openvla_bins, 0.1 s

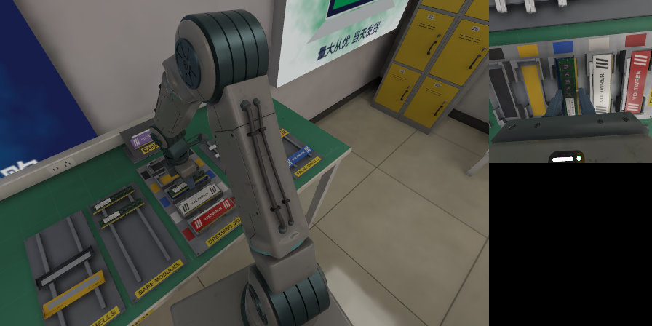R -184 60 784, 5 63 77, 64 57 -51, 30. Base. Camera 674, 0 -65 -76

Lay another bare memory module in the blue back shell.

128 130 130 128 128 128 48 128 128 128
